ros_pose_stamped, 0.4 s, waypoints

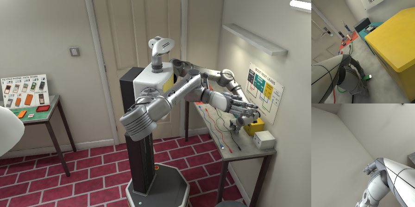R 553 -278 1398, 89 42 -20, 44 -89 12, 104, tips 9 -10 133, 25 112 135, 7 113 135, -11 113 131. L 560 277 801, 0 4 -100, 50 -87 -4, 0, tips 19 -44 120, 23 -66 122, 7 -49 68, -11 -47 60. Base. Camera 487 -1120 1894, -32 78 -53, 94 35 -5
right_pose: {position: {x: 0.5528, y: -0.2784, z: 1.3976}, orientation: {x: -0.743, y: -0.214, z: -0.626, w: 0.101}}
right_gripper: {position: 0.1037}
right_thumb: {thumb_x: 0.0088, thumb_y: -0.0099, thumb_z: 0.1331}
right_index: {index_x: 0.0249, index_y: 0.1122, index_z: 0.1349}
right_middle: {middle_x: 0.0065, middle_y: 0.1127, middle_z: 0.1353}
right_ring: {ring_x: -0.0114, ring_y: 0.1131, ring_z: 0.1313}
left_pose: {position: {x: 0.5605, y: 0.2773, z: 0.8011}, orientation: {x: -0.966, y: -0.257, z: -0.004, w: 0.021}}
left_gripper: {position: 0.0000}
left_thumb: {thumb_x: 0.0187, thumb_y: -0.0437, thumb_z: 0.1202}
left_index: {index_x: 0.0226, index_y: -0.0657, index_z: 0.1220}
left_middle: {middle_x: 0.0072, middle_y: -0.0488, middle_z: 0.0681}
left_ring: {ring_x: -0.0106, ring_y: -0.0470, ring_z: 0.0602}
base: {forward: 0.0000, left: 0.0000, turn_left: 0.000}

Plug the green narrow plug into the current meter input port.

right_pose: {position: {x: 0.5527, y: -0.2782, z: 1.3977}, orientation: {x: -0.742, y: -0.214, z: -0.627, w: 0.101}}
left_pose: {position: {x: 0.5600, y: 0.2774, z: 0.8099}, orientation: {x: -0.966, y: -0.257, z: -0.004, w: 0.021}}
left_thumb: {thumb_x: 0.0203, thumb_y: -0.0600, thumb_z: 0.1132}
left_index: {index_x: 0.0223, index_y: -0.0485, index_z: 0.1135}
left_middle: {middle_x: 0.0071, middle_y: -0.0488, middle_z: 0.0680}
left_ring: {ring_x: -0.0106, ring_y: -0.0471, ring_z: 0.0602}
base: {forward: -0.0001, left: 0.0000, turn_left: 0.000}
